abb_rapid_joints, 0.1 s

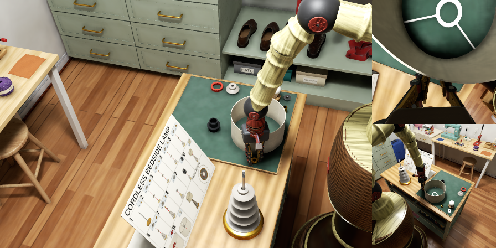R joints 2 15 54 95 0 17 70, 468 -16 34, -1 0 -100, -95 -31 1, 23. Torso joints 307. Base. Camera 385 994 1383, 21 -63 -75, -97 -21 -9
MoveAbsJ [2.2,14.8,53.6,95.3,0.1,16.6,69.8], vmax, fine, tool0;
g_MoveTo 23.4;
Set_torso [307.2];
Set_base [0.0,0.0,0.0];

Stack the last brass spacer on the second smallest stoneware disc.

MoveAbsJ [1.8,13.6,53.3,96.2,0.1,17.1,70.2], vmax, fine, tool0;
g_MoveTo 18.8;
